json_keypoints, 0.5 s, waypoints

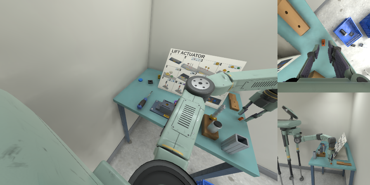R 783 -295 51, -1 0 -100, -61 -80 1, 27. Base. Camera 226 45 485, 62 40 -68, 54 -84 0
{"arm": {"points": [783.6, -294.7, 170.5, 797.1, -276.1, 50.4, 768.5, -313.6, 50.6]}, "base": [0.0, 0.0, 0.000]}

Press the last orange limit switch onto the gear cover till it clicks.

{"arm": {"points": [785.3, -294.9, 145.4, 799.7, -275.8, 25.4, 771.1, -313.3, 25.3]}, "base": [0.1, -0.1, 0.000]}
